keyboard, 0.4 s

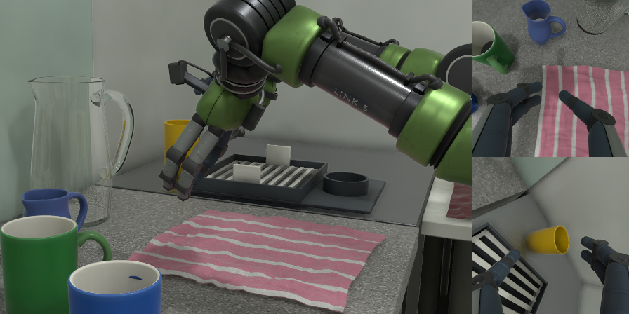R -43 182 1260, -72 54 44, -29 -81 52, 94, tips 0 -56 145, 12 55 147, -12 55 147. L -56 196 778, -44 88 16, 38 2 93, 26, tips 0 22 146, 12 -21 146, -12 -21 146. Base. Camera 323, 1 21 98, 100 -3 0

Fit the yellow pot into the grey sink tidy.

R> a10 r4 w16 k19 e21 j9
